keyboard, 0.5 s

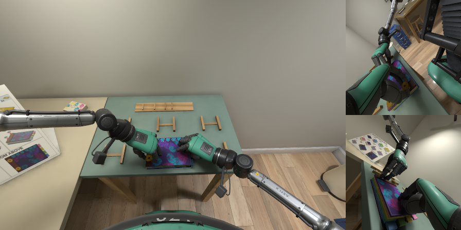R 32 530 265, -55 75 35, -65 -66 38, 0, tips 14 49 121, 23 53 126, 3 53 126, -13 47 122, -27 49 109. L -88 518 227, -1 100 1, -99 -1 13, 16, tips 15 -31 125, 24 -62 125, 6 -60 125, -10 -40 58, -21 -40 53. Base. Head 0 48. Camera 566, 0 77 64, 100 0 0

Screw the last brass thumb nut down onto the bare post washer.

L> d1 r1 s2 e57 x15 ring 0 -2 -1 little 0 -1 -2
